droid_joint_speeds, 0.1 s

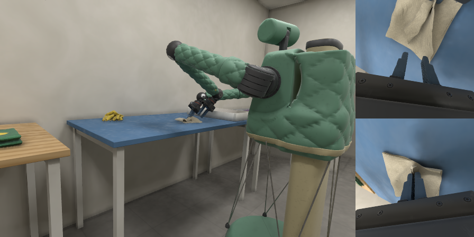R joints 86 46 -96 108 104 -48 -113, 750 -58 824, 4 62 -78, -21 -76 -61, 3. L joints 112 7 -119 114 -90 95 -92, 624 -44 860, 27 56 -78, -13 -78 -61, 30. Torso joints 545. Base. Camera -354 1129 1040, 72 -68 -14, -69 -73 4

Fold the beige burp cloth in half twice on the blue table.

[0.00, 0.00, 0.00, 0.00, 0.00, 0.00, 0.00, 0.95, 0.02, 0.29, 0.09, 0.16, -0.16, -0.27, -0.07, 0.73, 0.000, 0.000, 0.000, 0.00]
